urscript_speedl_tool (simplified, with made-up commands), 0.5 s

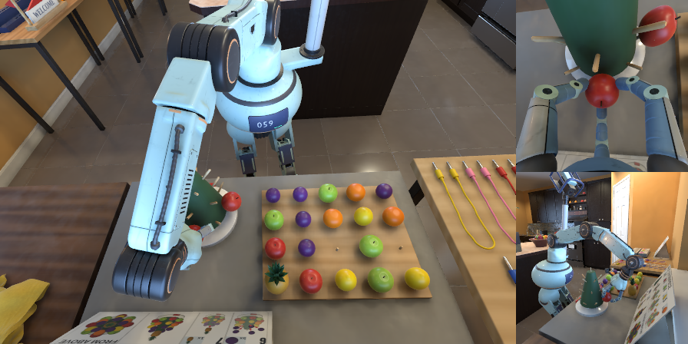R -204 573 241, -8 83 55, 82 36 -43, 46, tips 0 -30 146, 27 15 146, -28 16 146. Base. Camera 1426, -6 80 60, 100 7 0

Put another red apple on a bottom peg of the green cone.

speedl(in_tool([0.005, -0.002, 0.019, 0.00, 0.00, 0.00]), a=5)
rq_move(199)
set_thumb([0.000, 0.000, 0.000])
set_index([0.000, 0.000, 0.000])
set_middle([0.000, 0.000, 0.000])
set_base([0.000, 0.000, 0.000])
